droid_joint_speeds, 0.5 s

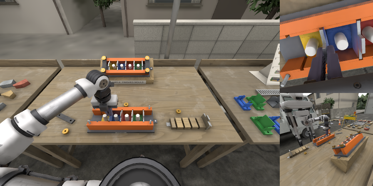R joints -89 94 83 127 83 93 -39, 584 161 86, 0 0 -100, 1 -100 0, 5. Torso joints 598. Base. Head 0 45. Camera 251 0 572, 71 0 -71, 0 -100 0

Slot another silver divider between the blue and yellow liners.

[0.00, -0.02, 0.05, 0.01, 0.05, -0.03, -0.01, 1.00, 0.000, 0.000, 0.000, 0.000, 0.00, 0.00]
